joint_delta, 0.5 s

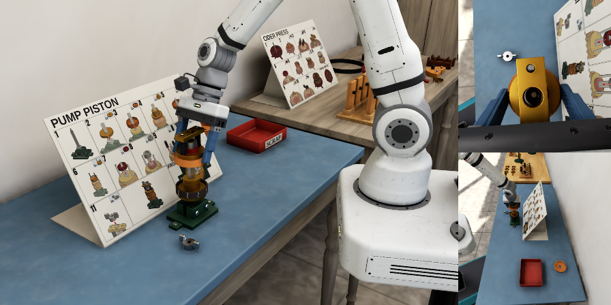R joints 9 16 125 41 38 75, 507 22 166, 19 38 -91, 90 -44 1, 74. Torso joints 490. Base. Camera 259 999 647, 15 -89 -43, -99 -17 0

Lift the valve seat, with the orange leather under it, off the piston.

R502443471442569577489 B500500500
